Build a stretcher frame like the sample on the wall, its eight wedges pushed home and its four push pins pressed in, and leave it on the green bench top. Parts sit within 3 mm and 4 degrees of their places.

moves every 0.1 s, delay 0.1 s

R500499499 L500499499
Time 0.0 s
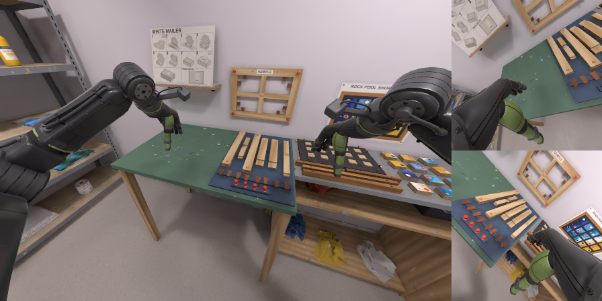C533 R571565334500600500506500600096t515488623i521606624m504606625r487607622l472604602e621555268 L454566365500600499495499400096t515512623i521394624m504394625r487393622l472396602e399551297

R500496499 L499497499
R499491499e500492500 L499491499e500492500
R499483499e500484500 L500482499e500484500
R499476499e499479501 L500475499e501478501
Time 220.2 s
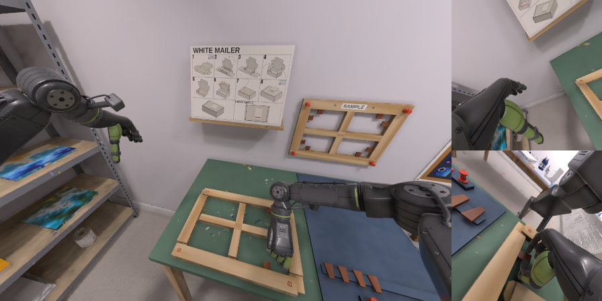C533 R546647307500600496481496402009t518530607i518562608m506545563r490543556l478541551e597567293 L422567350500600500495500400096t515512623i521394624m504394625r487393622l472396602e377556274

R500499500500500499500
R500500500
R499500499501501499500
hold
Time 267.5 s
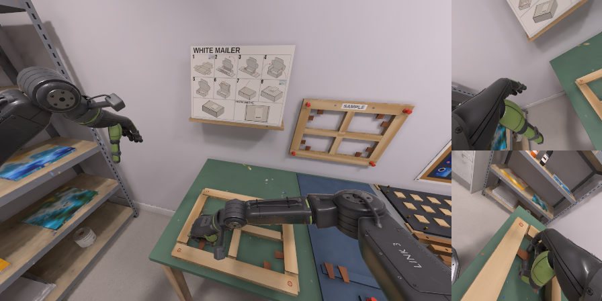C533 R479648319497600501403497526009t518530606i518563608m506545563r490543556l478542550e576581301 L423567349500600500495500400096t515512623i521394624m504394625r487393622l472396602e378556275

hold
hold
hold
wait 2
R500498498500497501500
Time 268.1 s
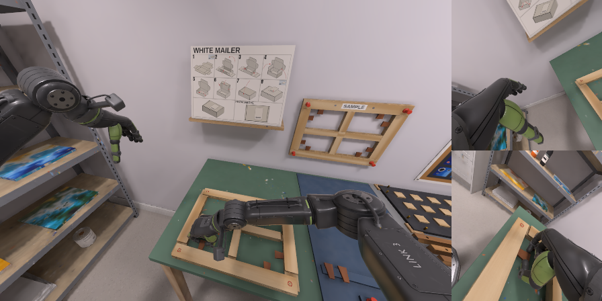C533 R479648319497600501403497526009t518530606i518563608m506545563r490543556l478542550e576581301 L423567350500600500495500400096t515512623i521394624m504394625r487393622l472396602e378556275

R500498497500495501500
R500499497
R499499497
R499499495
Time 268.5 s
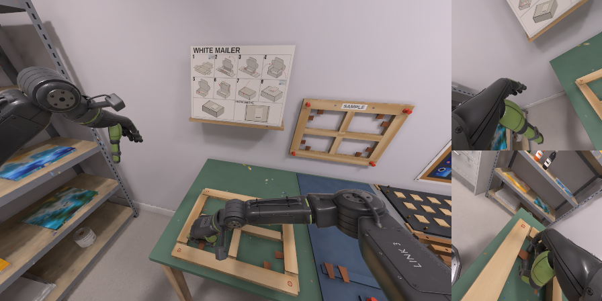C533 R479648318497600501402496522009t518530606i518563608m506545563r490543556l478542550e576581301 L423567350500600500495500400096t515512623i521394624m504394625r487393622l472396602e378556275

R500498494
R500499495
R500499495
hold
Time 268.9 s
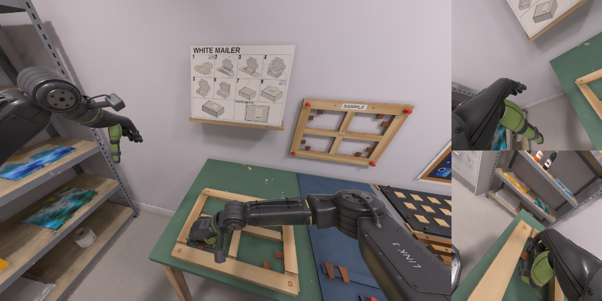C533 R478648317497600501402496522009t518530606i518563608m506545563r490543556l478542550e576581301 L423567349500600500495500400096t515512623i521394624m504394625r487393622l472396602e378556275

hold
hold
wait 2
R500499498
R500499497501500499500
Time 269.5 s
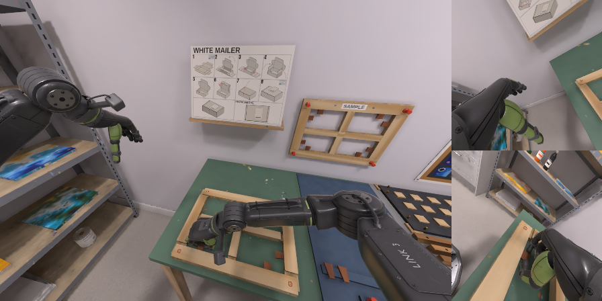C533 R478648316497600501402496522009t518530606i518563608m506545563r490543556l478542550e576581301 L423567350500600500495500400096t515512623i521394624m504394625r487393622l472396602e378556275

hold
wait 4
Rt500504498i501495498
Rt500500499i500499500
Rt500498500i500502500
